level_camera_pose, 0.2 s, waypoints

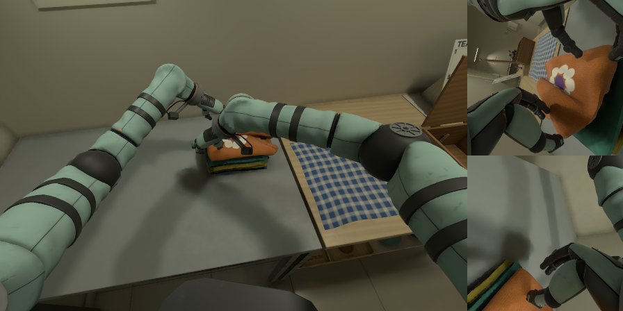R -76 480 409, 2 92 40, -98 9 -16, 38, tips 13 14 105, 17 64 105, 3 64 105. L -61 466 531, 6 92 39, -99 0 15, 37, tips 13 -14 105, 18 -65 105, 3 -64 105. Base. Head 8 46. Camera 596, -1 78 62, 100 1 0
R481620352502592540402509484038t500500500i500500500m500500500 L485617383506592539401500515037t500500500i500500500m500500500 B500500500 E500500

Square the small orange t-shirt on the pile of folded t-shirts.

R481621352501592540402508484038t500501500i500501500m500501500 L485618383506592539401500514037i500499500m500499500
